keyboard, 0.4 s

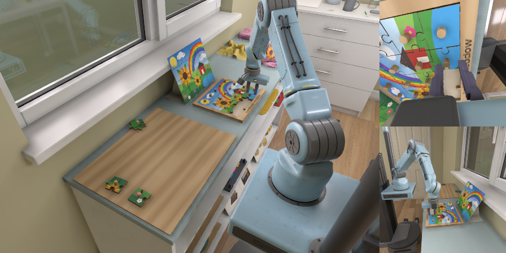R 279 658 1073, 0 100 0, 88 0 -48, 26. Base. Camera 1504, 0 63 77, 100 0 0

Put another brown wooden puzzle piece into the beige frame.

> a30 r29 s31 q8
